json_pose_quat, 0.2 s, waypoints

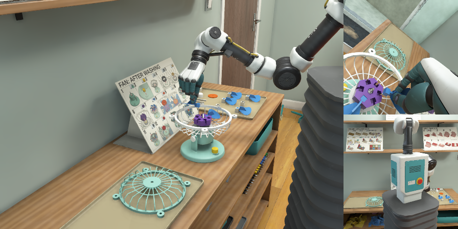R 498 -194 204, 4 10 -99, 41 90 11, 0, tips 15 40 124, 17 53 125, 7 45 63, -10 42 56, -22 42 51. Base. Camera 451 877 627, 11 -91 -41, -99 -11 -2
{"arm": {"position": [0.498, -0.194, 0.204], "rotation": [0.010, 0.213, 0.975, 0.055], "gripper": 0.000, "thumb": [0.015, 0.040, 0.124], "index": [0.017, 0.053, 0.125], "middle": [0.007, 0.045, 0.063], "ring": [-0.010, 0.042, 0.056], "little": [-0.022, 0.042, 0.051]}, "base": [0.000, 0.000, 0.000]}

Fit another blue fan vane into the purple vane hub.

{"arm": {"position": [0.505, -0.185, 0.203], "rotation": [0.006, 0.174, 0.983, 0.057], "thumb": [0.016, 0.051, 0.119], "index": [0.018, 0.043, 0.121], "middle": [0.007, 0.045, 0.062], "ring": [-0.011, 0.042, 0.057]}}
